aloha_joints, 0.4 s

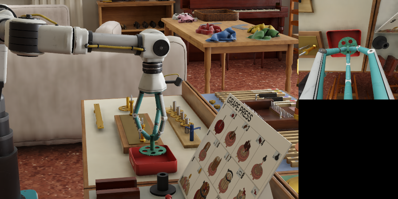R joints 117 82 -117 81 -87 84 -55, 490 -566 106, -1 0 -100, -60 -80 1, 9, tips 0 -11 199, 8 4 199, -11 6 199. Torso joints 260. Camera 84 -1965 616, 26 93 -26, 96 -28 -2
[2.044, 1.437, -2.046, 1.414, -1.514, 1.461, -0.958, 0.05, 0.000, -0.011, 0.199, 0.008, 0.004, 0.199, -0.011, 0.006, 0.199, 0.260]

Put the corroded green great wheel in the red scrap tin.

[2.035, 1.437, -2.048, 1.417, -1.514, 1.448, -0.955, 0.00, 0.000, -0.003, 0.197, -0.001, -0.003, 0.195, -0.001, 0.000, 0.195, 0.260]
